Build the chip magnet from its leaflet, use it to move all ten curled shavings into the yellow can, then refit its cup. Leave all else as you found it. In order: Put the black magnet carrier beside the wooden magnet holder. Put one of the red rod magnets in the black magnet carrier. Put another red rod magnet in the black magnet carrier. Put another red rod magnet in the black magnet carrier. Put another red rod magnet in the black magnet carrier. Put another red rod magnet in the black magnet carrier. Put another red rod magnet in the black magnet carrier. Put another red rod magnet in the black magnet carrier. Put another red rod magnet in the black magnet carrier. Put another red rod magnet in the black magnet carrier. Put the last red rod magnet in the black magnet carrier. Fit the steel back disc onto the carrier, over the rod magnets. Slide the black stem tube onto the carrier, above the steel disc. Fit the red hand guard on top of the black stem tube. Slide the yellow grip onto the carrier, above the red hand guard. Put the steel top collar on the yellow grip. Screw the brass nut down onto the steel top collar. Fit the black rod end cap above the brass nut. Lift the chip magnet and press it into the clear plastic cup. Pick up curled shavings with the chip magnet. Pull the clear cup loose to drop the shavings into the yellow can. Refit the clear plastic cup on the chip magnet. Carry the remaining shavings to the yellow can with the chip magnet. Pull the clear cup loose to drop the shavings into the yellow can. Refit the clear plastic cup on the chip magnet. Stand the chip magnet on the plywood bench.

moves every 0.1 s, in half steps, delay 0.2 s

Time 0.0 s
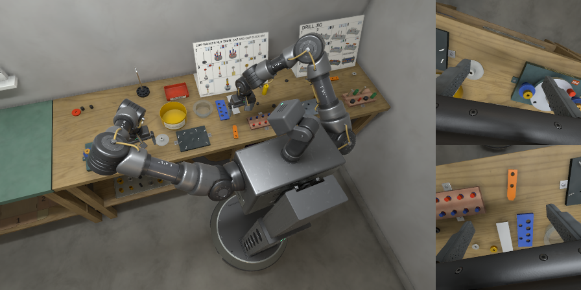C562 R539769445500600500407500464110e589658438 L420767390500600500407500464110e425671334

hold
R500494500 L500494500
R500480500e500482500 L500480500e500482500
R500462500e500464500 L500462500e500464500
R503448499e500450500 L502448501e500450500
R503448499e501448498 L503446499e500448500
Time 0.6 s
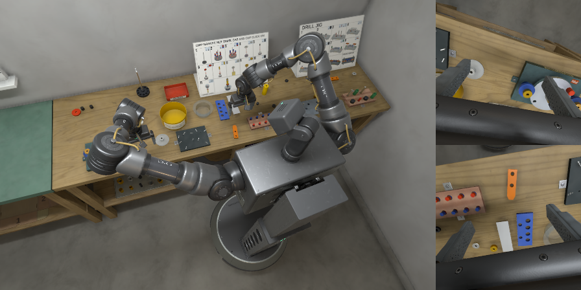C562 R539766445500600500407500464110e589657437 L420765390500600500407500464110e425670334

R503452499e500452500 L501452498e500452500
R500466500e497464503 L500466500e497462501
Re497482503 Le497480501
hold
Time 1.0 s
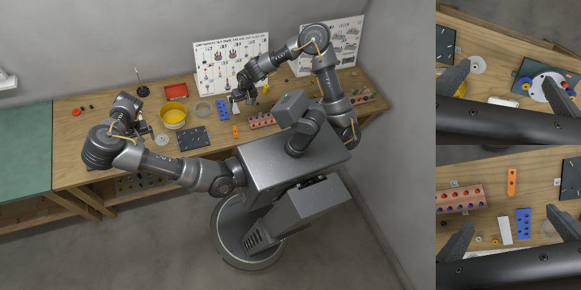C562 R539757445500600500407500464110e589647437 L420755390500600500407500464110e425661334

hold
L500498500
hold
hold
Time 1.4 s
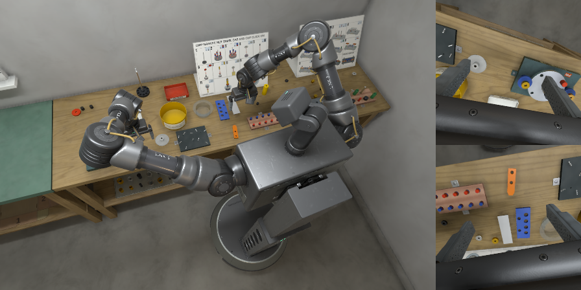C562 R539756445500600500407500464110e589645438 L420754390500600500407500464110e425658334

hold
L498498499500502500500
L493496496502504501500
L488492492504506501500
L485492489506508502500
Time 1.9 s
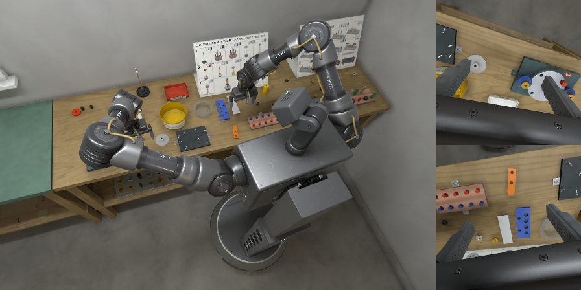C562 R539756445500600500407500464110e589645438 L420754390500600500407500464110e425658334

L482490486507510504500e501498471
L478488484507514504500e501498465
L474488481509516505500e501500458
L473488479509520505500e499506451
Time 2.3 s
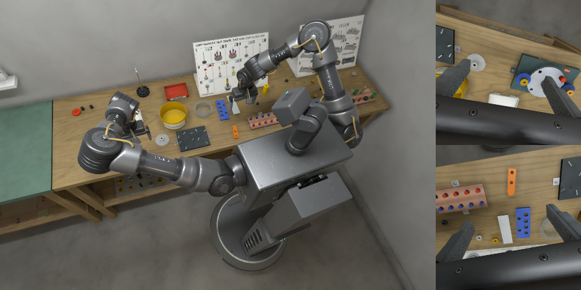C562 R539756445500600500407500464110e589645438 L417753388499600503405500469110e424659329

L472490476511522506500e500508448
L470490476511524506500e499514443
L470492476513528506500e500518441
L472496476515530507500e499524439
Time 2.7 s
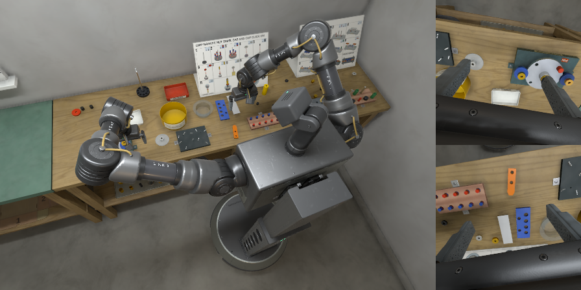C562 R539756445500600500407500464110e589645438 L412751385497599510402498481110e425659320

L476500477514534509500e499530439
L479504481514536509500
L482508484513538511500
L486512491515540511500
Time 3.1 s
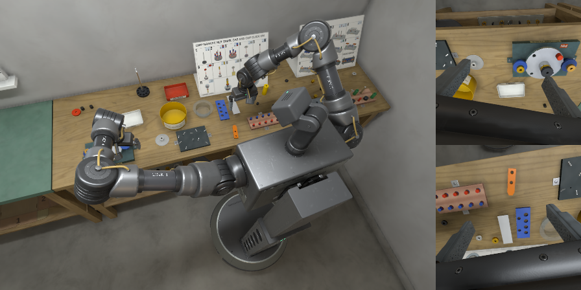C562 R539756445500600500407500464110e589645438 L407750380495598520400495500110e424664309

L490516497517544514500e494554452
L496518505517548514500e492562460
L501520515516550516500e490568465
L505522523517552518500e491566476
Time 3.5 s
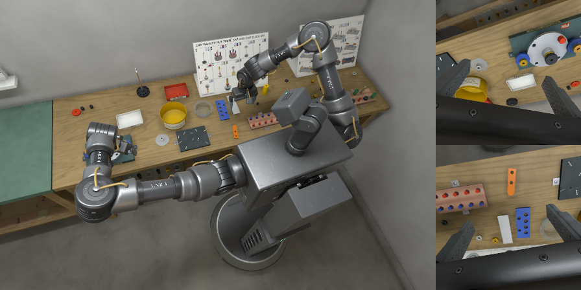C562 R539756445500600500407500464110e589645438 L404752378495595531404487526110e424672298

L510522533518556523500e490568486
L516518543517558524500e487568494
L521516553517560526500e486566506
L525510560518562529500e486560512
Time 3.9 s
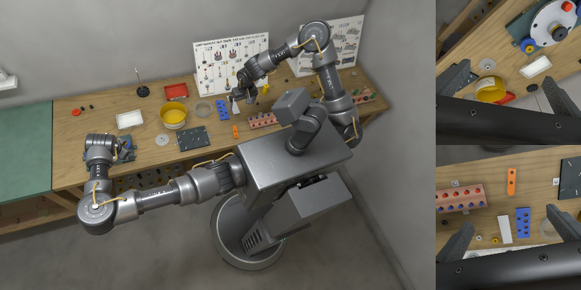C562 R539756445500600500407500464110e589644438 L405756382497590543421472554110e422685293

L527506567517562531500e484556524
L529498572518562535500e481550532
L534494576517564537500e483544539
L536486579519564540500e484536543
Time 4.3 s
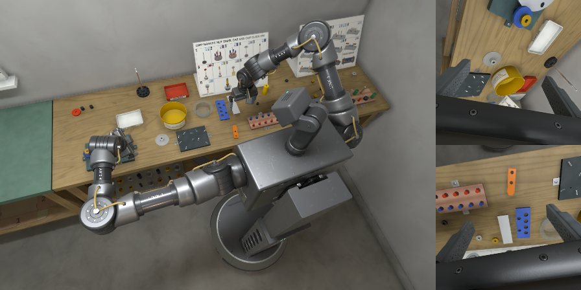C562 R539756445500600500407500464110e589645438 L409758393501584554455452576110e419697295

L538482577516562541500e485528546
Re498498499 L538474579517560545500e485518552
L536468577516558547500e485510552
Re501502498 L536460577518558550500e489500555
